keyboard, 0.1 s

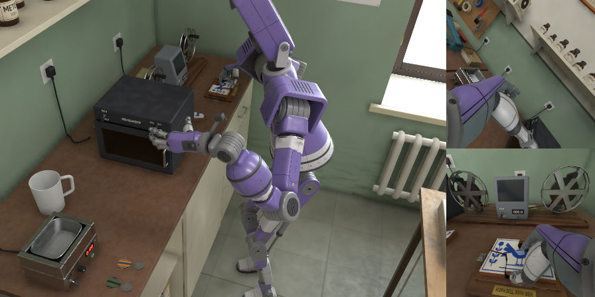R 69 1168 1949, -26 82 -50, -90 -1 44, 30, tips 15 16 124, 15 77 125, 6 45 63, -11 43 55. L -124 784 1058, -41 17 90, 90 -11 43, 96, tips 15 12 123, 21 -106 124, 4 -106 125, -13 -107 122. Base. Camera 1205, 3 63 77, 100 -4 0

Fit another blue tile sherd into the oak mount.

R> d1 f1 x15 thumb -1 -1 1
